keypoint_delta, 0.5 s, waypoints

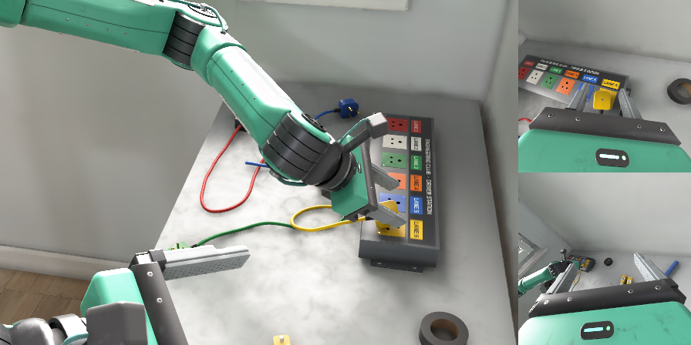R -2 378 305, 82 30 48, 39 32 -86, 110. L 197 616 732, 73 65 21, 2 29 -96, 56. Camera 1514, -1 61 79, 100 1 0

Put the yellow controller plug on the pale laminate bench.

R500500500499500501499499501 L497533510499500501499500501
